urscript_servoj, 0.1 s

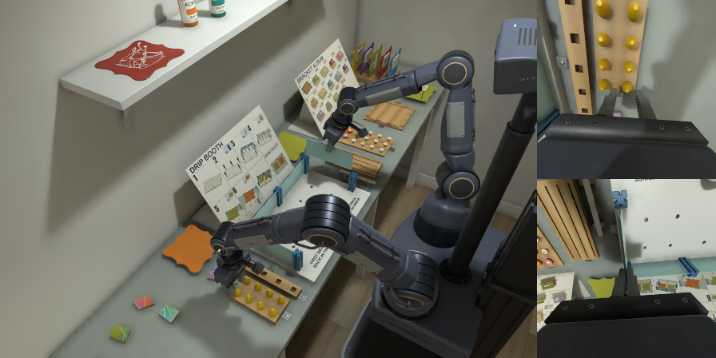R joints -22 19 -14 101 -23 50 20, 491 -191 162, 26 0 -97, 0 100 0, 2. L joints 13 33 -8 85 -18 55 -10, 498 384 51, 0 0 -100, 0 100 0, 34. Torso joints 470. Base. Camera 12 834 1097, 43 -58 -69, -83 -55 -6
servoj([-0.3796, 0.3334, -0.2374, 1.7697, -0.3984, 0.8737, 0.3491]) # right
rq_move(251) # right
servoj([0.2301, 0.5836, -0.1363, 1.4921, -0.3103, 0.9665, -0.1720]) # left
rq_move(175) # left
set_torso([0.470])
set_base([0.000, 0.000, 0.0000])

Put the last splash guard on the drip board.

servoj([-0.3781, 0.3350, -0.2385, 1.7763, -0.3999, 0.8653, 0.3499]) # right
rq_move(255) # right
set_base([0.000, 0.000, 0.0002])
